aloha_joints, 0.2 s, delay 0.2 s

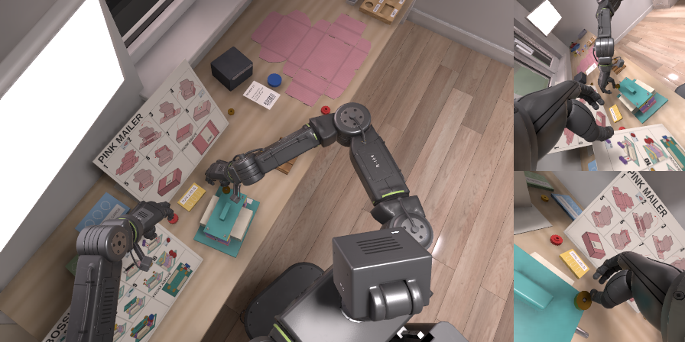R joints 89 28 -101 105 54 -58 63, 531 -2 115, 0 0 -100, 89 45 0, 18, tips 12 28 102, 20 58 105, 4 59 106, -8 34 52, -18 34 47. L joints 129 63 -113 107 128 -65 -30, 463 208 324, 0 0 -100, -35 94 1, 40, tips 12 -13 104, 20 -66 105, 6 -66 105, -8 -34 55, -18 -33 50. Torso joints 679. Base. Camera 164 183 1178, 28 -26 -92, -64 -76 2
[2.258, 1.099, -1.964, 1.865, 2.230, -1.137, -0.530, 0.50, 0.012, -0.013, 0.104, 0.020, -0.066, 0.105, 0.006, -0.066, 0.105, -0.008, -0.034, 0.055, -0.018, -0.033, 0.050, 1.559, 0.491, -1.764, 1.826, 0.934, -1.011, 1.095, 0.22, 0.012, 0.028, 0.102, 0.020, 0.058, 0.105, 0.004, 0.059, 0.106, -0.008, 0.034, 0.052, -0.018, 0.034, 0.047, 0.679, 0.000, 0.000, 0.000]

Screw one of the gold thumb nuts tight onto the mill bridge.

[2.261, 1.101, -1.964, 1.870, 2.229, -1.138, -0.526, 0.49, 0.013, -0.012, 0.104, 0.020, -0.066, 0.105, 0.006, -0.066, 0.105, -0.008, -0.034, 0.055, -0.018, -0.033, 0.050, 1.558, 0.515, -1.765, 1.865, 0.922, -1.020, 1.108, 0.44, 0.012, 0.010, 0.105, 0.020, 0.058, 0.105, 0.004, 0.059, 0.105, -0.008, 0.034, 0.052, -0.018, 0.034, 0.047, 0.679, 0.000, 0.000, 0.000]
